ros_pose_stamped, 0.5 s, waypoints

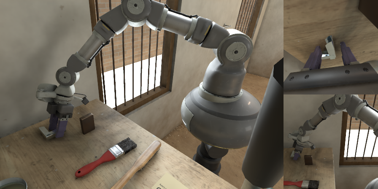R 684 92 21, 28 27 -92, -70 71 0, 52. Camera 370 645 493, -3 -87 -49, -100 2 2
pose: {position: {x: 0.6840, y: 0.0922, z: 0.0206}, orientation: {x: -0.373, y: 0.906, z: 0.076, w: 0.184}}
gripper: {position: 0.0520}

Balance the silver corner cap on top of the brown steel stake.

pose: {position: {x: 0.6840, y: 0.0922, z: 0.0210}, orientation: {x: -0.373, y: 0.906, z: 0.075, w: 0.184}}
gripper: {position: 0.0014}
